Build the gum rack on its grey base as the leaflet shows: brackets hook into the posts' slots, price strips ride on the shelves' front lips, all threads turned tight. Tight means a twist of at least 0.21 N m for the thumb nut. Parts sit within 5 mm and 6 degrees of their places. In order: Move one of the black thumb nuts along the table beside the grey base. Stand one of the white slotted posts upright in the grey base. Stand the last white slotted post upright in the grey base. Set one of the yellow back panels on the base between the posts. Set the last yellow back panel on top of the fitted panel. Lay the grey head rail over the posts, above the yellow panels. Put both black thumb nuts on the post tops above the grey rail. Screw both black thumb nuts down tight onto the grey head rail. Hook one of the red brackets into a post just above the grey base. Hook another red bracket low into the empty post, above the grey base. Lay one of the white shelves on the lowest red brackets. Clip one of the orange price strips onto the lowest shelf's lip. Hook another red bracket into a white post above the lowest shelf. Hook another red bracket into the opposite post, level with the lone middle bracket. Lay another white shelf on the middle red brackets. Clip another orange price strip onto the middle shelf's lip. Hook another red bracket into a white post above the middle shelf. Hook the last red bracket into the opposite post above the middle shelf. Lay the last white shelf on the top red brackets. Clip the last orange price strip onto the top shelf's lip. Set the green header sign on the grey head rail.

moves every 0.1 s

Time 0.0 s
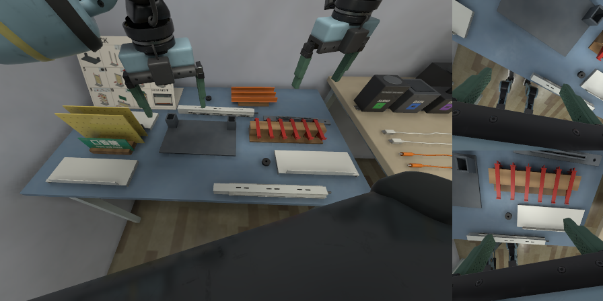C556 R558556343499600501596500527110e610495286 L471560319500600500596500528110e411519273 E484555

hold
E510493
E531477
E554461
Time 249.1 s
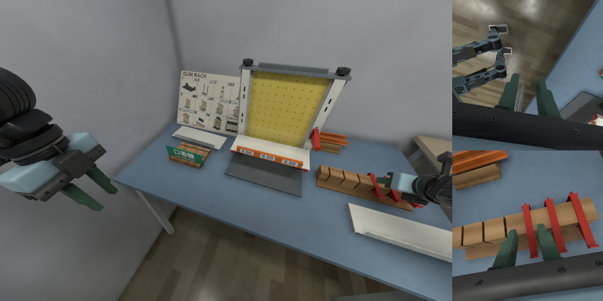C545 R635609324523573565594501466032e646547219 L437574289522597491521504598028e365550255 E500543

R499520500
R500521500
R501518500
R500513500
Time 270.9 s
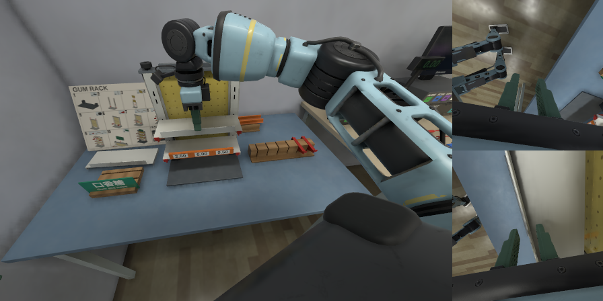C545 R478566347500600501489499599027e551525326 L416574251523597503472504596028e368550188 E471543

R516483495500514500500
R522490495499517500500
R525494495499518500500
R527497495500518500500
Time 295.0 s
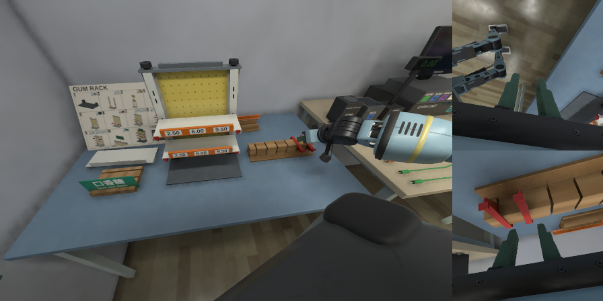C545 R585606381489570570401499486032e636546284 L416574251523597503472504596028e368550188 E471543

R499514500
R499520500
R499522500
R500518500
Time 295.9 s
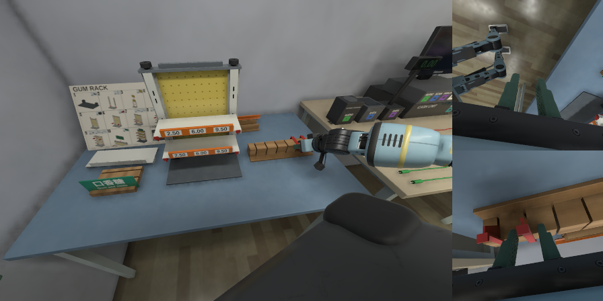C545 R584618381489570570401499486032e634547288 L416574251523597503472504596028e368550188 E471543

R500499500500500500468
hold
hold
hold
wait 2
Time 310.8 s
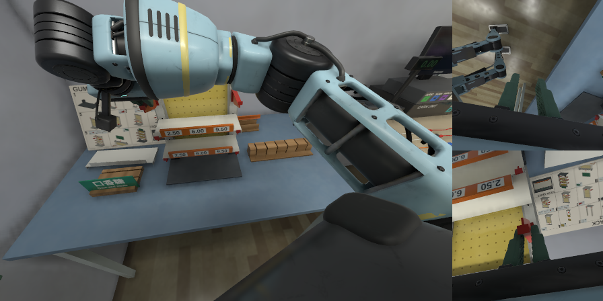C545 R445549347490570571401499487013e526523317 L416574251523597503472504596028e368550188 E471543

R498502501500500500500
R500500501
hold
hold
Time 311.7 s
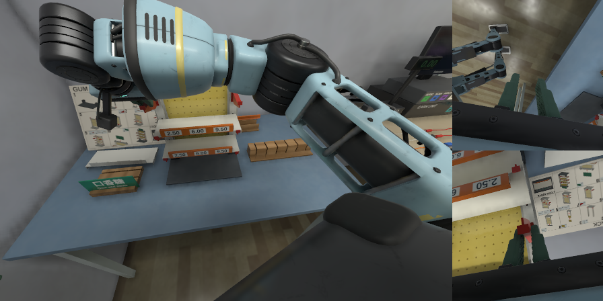C545 R444550350491571570401500487013e525523317 L416574251523597503472504596028e368550188 E471543

R499500504
R498499502
hold
R499500501
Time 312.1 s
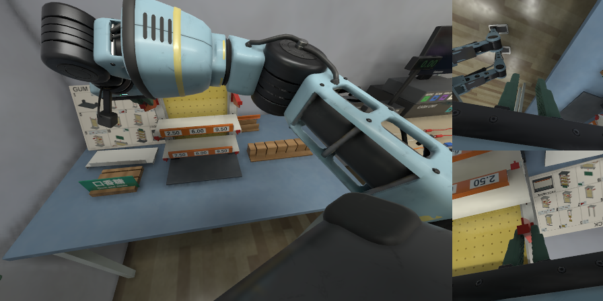C545 R443550351491571570401500487013e524523317 L416574251523597503472504596028e368550188 E471543

R500500501
hold
R500500501
hold
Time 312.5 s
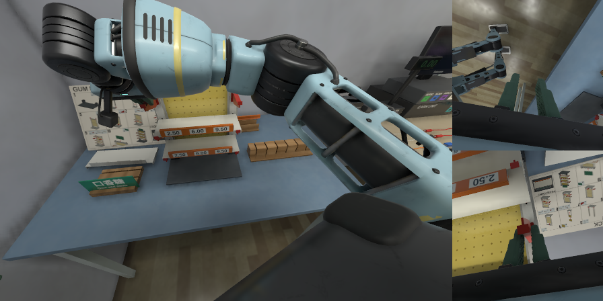C545 R443550351491571570401500487013e524523317 L416574251523597503472504596028e368550188 E471543

hold
hold
R500500502
R500500504
R500502504
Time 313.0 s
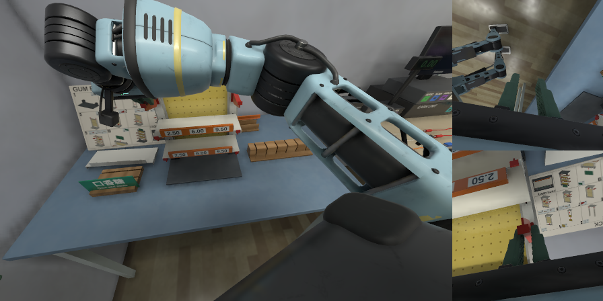C545 R443550352491571570401500487013e524524317 L416574251523597503472504596028e368550188 E471543

R500505503
R500506501
R500505500
R500503499
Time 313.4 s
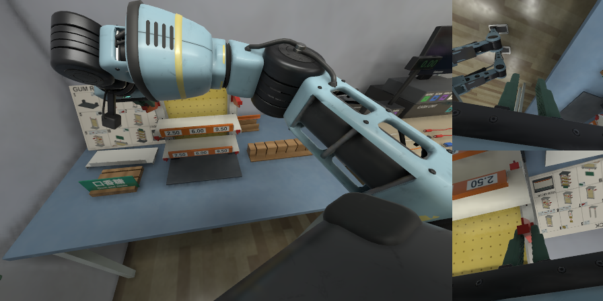C545 R443552353491571570401500487013e524525317 L416574251523597503472504596028e368550188 E471543

R500501498
hold
hold
R500500499499500500519
hold
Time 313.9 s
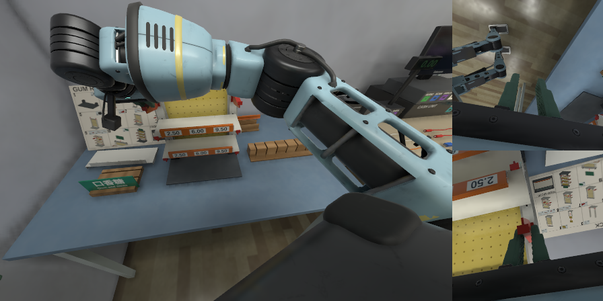C545 R443552352491570570401500487013e524525317 L416574251523597503472504596028e368550188 E471543

hold
hold
hold
hold
hold
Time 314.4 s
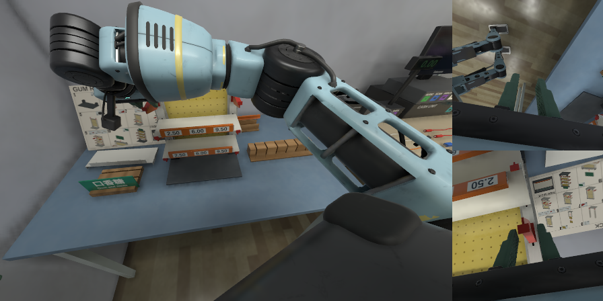C545 R443552352491571570401500487031e524525317 L416574251523597503472504596028e368550188 E471543

hold
R500498500 L498501501
R501488496 L489505507501499499500
R503477491 L478510515501498498500
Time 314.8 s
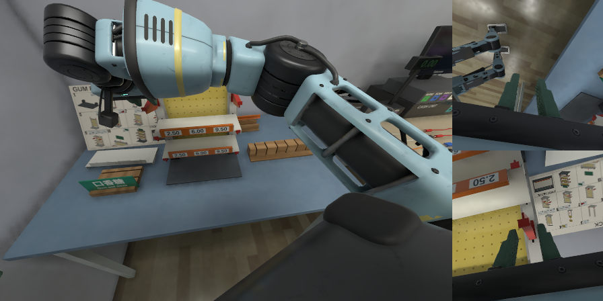C545 R444548351491571570401500487032e524524317 L413576253524597504471503596028e368551187 E471543

R514474491497499501500 L468512523502497497500
R528479494493499501500 L464513529502497497500
R542488498490499501500e540492514 L464515531502497497500
R549496498488498501500 L465517531502497497500
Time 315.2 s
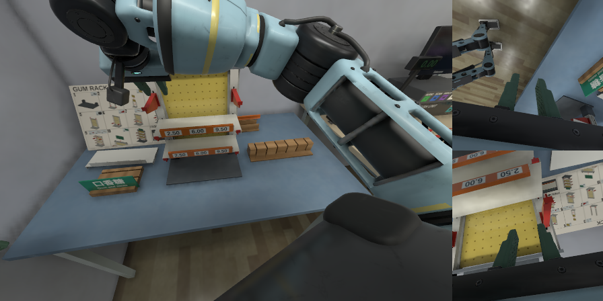C545 R457541348488578562401497485032e535519320 L397582266529595507467503594028e369554189 E471543

R552503496488498501500 L466521529503496497500
R552507493488498501500 L468523526503496497500e502507511
R551511491488498501500e553506508 L473521520502497497500e502506508
R551515489488498501500e554504504 L480516514502498498500e501504506
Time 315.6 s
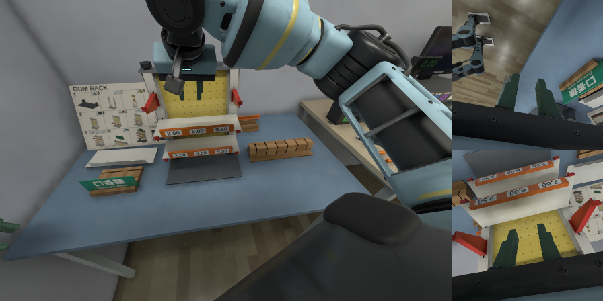C545 R479544345484587548402492482032e557522325 L385591275534593512463502593028e370558194 E471543

R549518486487498501500e552511502 L490510507
R547520484487498501500e550517500
R546523484488498501500e548519497
R546526483488499501500e548518493 L500500500
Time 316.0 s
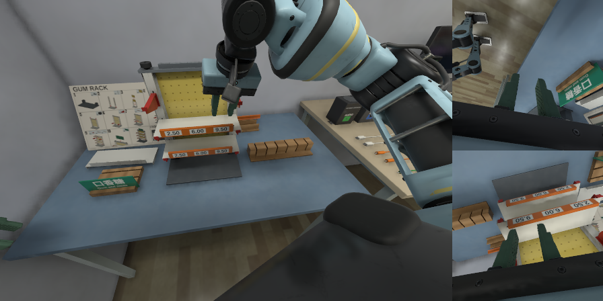C545 R499553338481593532403487481032e579528325 L383593277533593513462501593028e370558195 E471543

R545526483487499501500
R544527484487498501500
R544526485488498501500
R543523487489498500500
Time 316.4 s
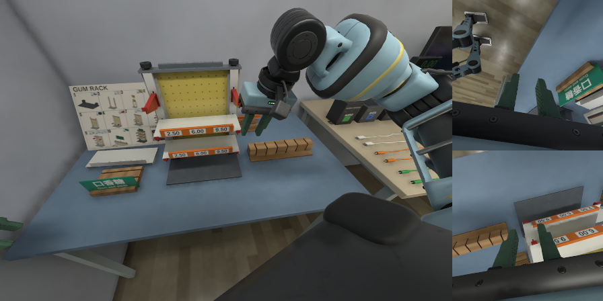C545 R518564332479597514404482481032e600536319 L383593277533593513462501593028e370558195 E471543

R537517489490498500500
R528511492492499500500
R515506496496499500500
R505502499
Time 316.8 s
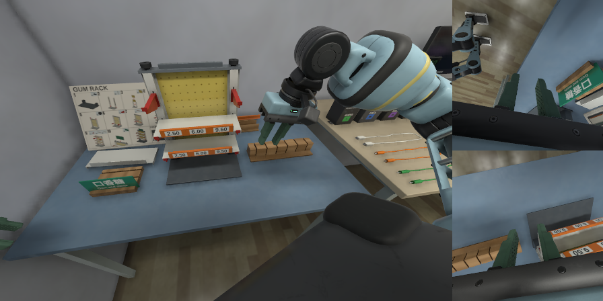C545 R528569329478597505404479481032e612540312 L383593277533593513462501593028e370558195 E471543

hold
hold
B503501496
B511502484
B523504467
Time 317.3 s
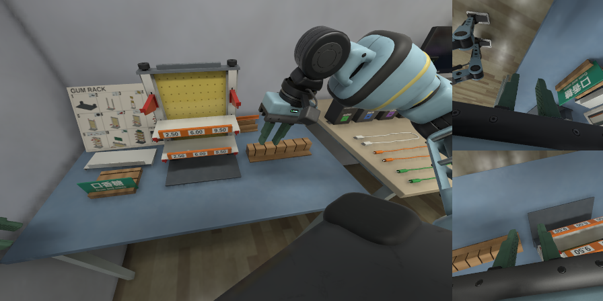C544 R528568329478597505404480481032e611540313 L383592277533593513462500593028e369558196 E471543

B534507451
B542508440
B546508434
L500500500 B545508434
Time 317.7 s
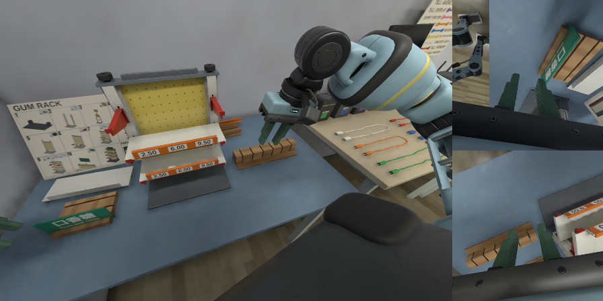C545 R528568329478598505404480481032e613540312 L383593277533593513462501593028e368558201 E471543

B542508439
B534506450
B524504464
B512502482
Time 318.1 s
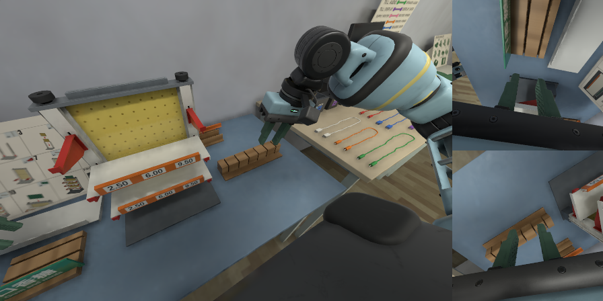C545 R529569329478598505404480481032e613540312 L383593276534593512462501593028e370558194 E471543

hold
hold
hold
hold
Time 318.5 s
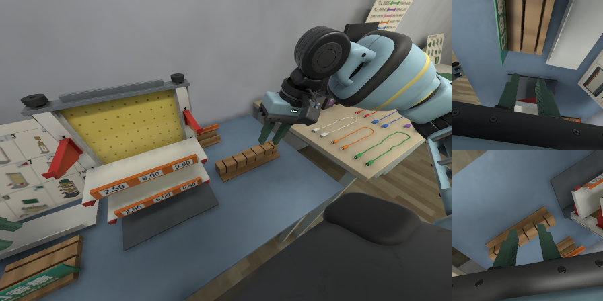C544 R528568329478597505404480481032e612540313 L383593277533593513462501593028e370558195 E471543

hold
hold
hold
E503500
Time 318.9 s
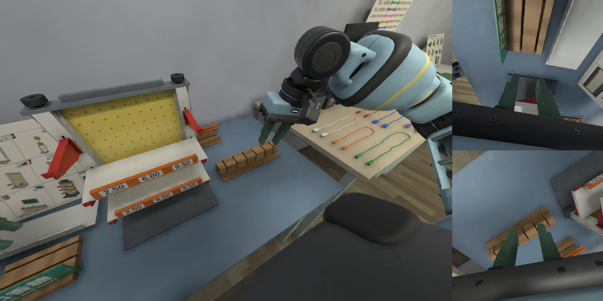C545 R528569329478597505404480481032e612540312 L383593277533593513462501593028e370558195 E471543

E521500
E551500
E585500
E610500
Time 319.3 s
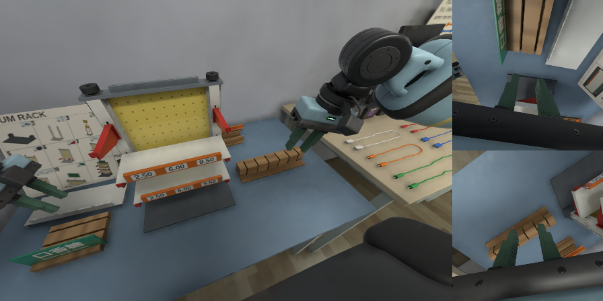C545 R551569320480597510402480503032e628540284 L397593302535593505485501599028e365558226 E485543

E618500
E607500
E579500
hold
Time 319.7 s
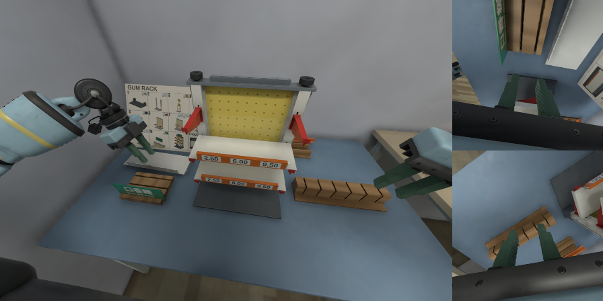C545 R583569292486597517411480542032e640540229 L435593337534593490525501597028e375558279 E508543

hold
hold
hold
hold
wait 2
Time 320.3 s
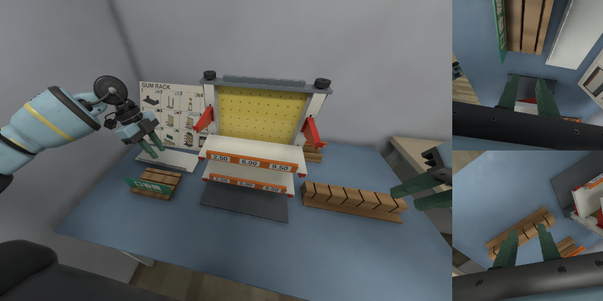C545 R587569286487597518415480548032e639540219 L442593341534593488532501595028e379558287 E512543

L494508508500499499500
L487517516500498498500
L482524523499498497500
L481527528499498497500
